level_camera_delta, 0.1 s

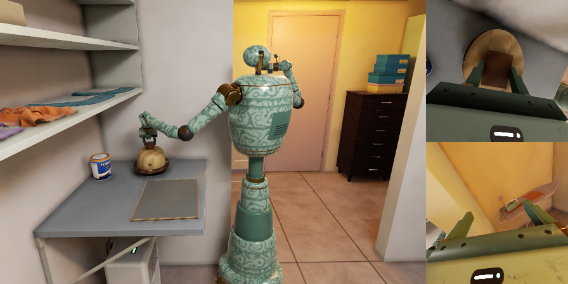R 342 75 2061, -94 7 34, 34 18 92, 110. L -420 527 1617, -7 90 43, 99 0 16, 53. Base. Camera 718, 0 31 95, 100 1 0

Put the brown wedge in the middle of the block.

R499500500 L500514500500500499514 B500500500
